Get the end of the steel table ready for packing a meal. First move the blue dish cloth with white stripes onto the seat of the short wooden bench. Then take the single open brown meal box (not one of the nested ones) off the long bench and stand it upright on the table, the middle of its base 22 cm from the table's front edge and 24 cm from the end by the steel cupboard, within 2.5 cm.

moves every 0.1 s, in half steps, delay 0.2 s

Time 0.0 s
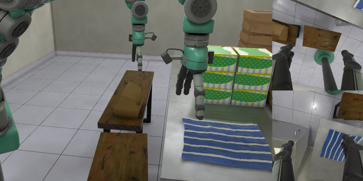C522 R532573414500600500488500599126t500425646i512574647m488574647e472485424 L498589552500600500512500401126t500575645i512426647m488426647e437505545

hold
R505502504t500506500i500494500m500494500
R510508513t500512500i500489500m500489500
R518522529i500489500m500489500
R529534545t500510499i500490499m500490499
R539548562t500507500i500489500m500489500
R548556572t500506500i500489500m500489500
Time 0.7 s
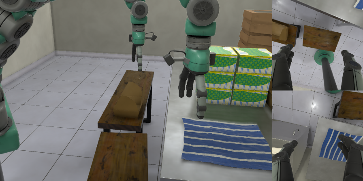C522 R534576418500600500488500599109t500436646i512563647m488563647e474487426 L498589552500600500512500401126t500575645i512426647m488426647e437505544

R552558578t500505500i500488500m500488500
R554560579t500506500i500489500m500489500
R553560581t500507500i500489500m500489500
R553560581503500499500t500508500i500490500m500490500
R553560581t500509500i500495500m500495500
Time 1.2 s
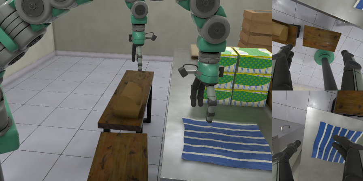C522 R547591437499600500488500599084t500446646i512546647m488546647e486500437 L498589552500600500512500401126t500575645i512426647m488426647e437505544

R553558581t500509500i500496500m500496500
R555564577t500509500
R554566574t500501500i500496500m500496500
R550568562t500511498i500488498m500488498
R544568546t500501500i500499500m500499500
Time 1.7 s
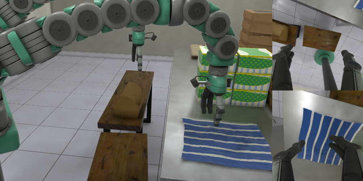C522 R561607458499600501488499599063t500458646i512539647m488539647e500519448 L498589552500600500512500401126t500575645i512426647m488426647e437505544

R530556528t500512498i500495499m500495499
R516540513t500498501i500506501m500506501
R510522502t500498500
R504510500
hold
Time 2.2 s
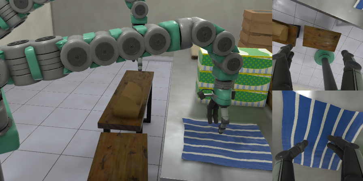C522 R569621466499600501488499599053t500465645i512534646m488534646e509541454 L498589552500600500512500401126t500575645i512426647m488426647e437505544

hold
hold
R507504503
R515514506
R520534508e517562511
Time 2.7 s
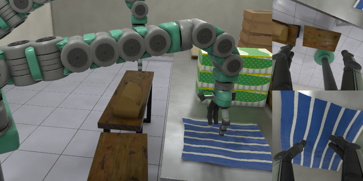C522 R570621466500600501488499599060t500461645i512538647m488538647e509542454 L498589552500600500512500401126t500575645i512426647m488426647e437505545

R520550508e515574521
R515552506e510556524
R506550500e504530517
R502532501
R500522500
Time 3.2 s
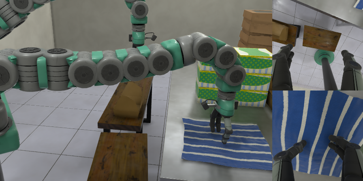C522 R574631468499600501488499599060t500461645i512538647m488538647e512557457 L498589552500600500512500401126t500575645i512426647m488426647e437505545

R500514500
L500500500
Rm500501500
Ri500501500
Rt500502501i500499500m500499500
